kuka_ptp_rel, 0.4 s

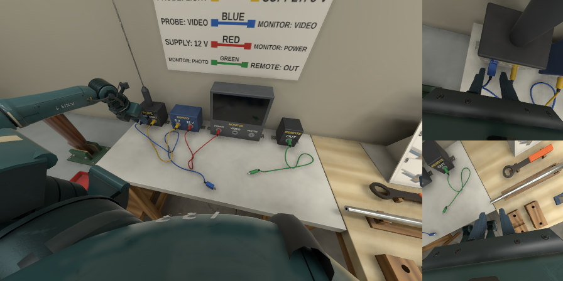R joints 121 69 -92 132 -81 95 -116, 363 -258 1085, 32 -2 -95, -2 -100 1, 29. L joints 106 97 -114 102 -104 58 -158, 419 551 900, 42 10 -90, 23 -97 -1, 33. Torso joints 368. Base. Head 26 46. Camera 102 35 1297, 62 31 -72, 44 -90 0

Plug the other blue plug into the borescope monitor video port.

R: PTP_REL {A1 -2.21, A2 -18.78, A3 -3.80, A4 -1.67, A5 3.47, A6 -2.10, A7 34.70}
L: PTP_REL {A1 3.17, A2 2.61, A3 9.48, A4 12.60, A5 1.68, A6 14.70, A7 4.51}
L: GRIP(29.8)
